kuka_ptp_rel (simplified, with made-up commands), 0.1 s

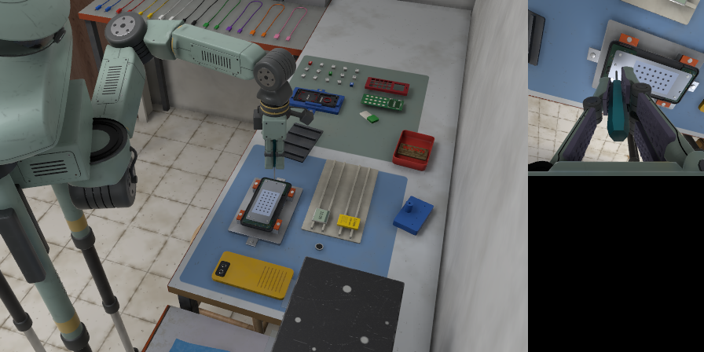R joints -82 109 77 122 68 90 -29, 596 113 115, 0 0 -100, -23 -97 0, 12. Torso joints 605. Base. Camera 399 -782 926, 14 71 -69, 98 -19 -1

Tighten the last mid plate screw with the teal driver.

PTP_REL {A1 -0.44, A2 -0.48, A3 -0.38, A4 0.42, A5 0.18, A6 0.43, A7 -11.05}
GRIP(0.0)
